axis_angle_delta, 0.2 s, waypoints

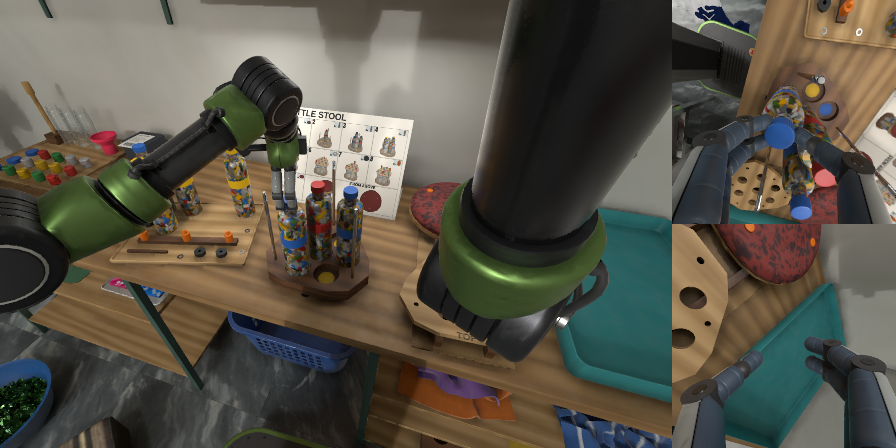R 530 -483 217, 52 -30 -80, 69 -40 60, 45, tips 0 -32 146, 12 30 147, -12 30 147. L 438 34 243, -2 -1 -100, 97 23 -2, 20, tips 0 17 143, 12 -20 145, -12 -20 146. Base. Camera -35 -180 604, 74 18 -64, 24 -97 0

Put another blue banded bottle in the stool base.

right position: 0.0 0.0 0.0; rotation: -0.64 -0.26 0.72 0.8; gripper: 4.5; thumb: 0.0 0.0 0.0; index: 0.0 0.0 0.0; middle: 0.0 0.0 0.0
left position: 0.0 0.0 -0.3; rotation: -0.75 -0.61 0.27 0.3; gripper: 0.5; thumb: 0.0 -2.8 -1.4; index: 0.0 2.6 -1.1; middle: 0.0 2.7 -1.2
base: 0.0 0.0 0.0
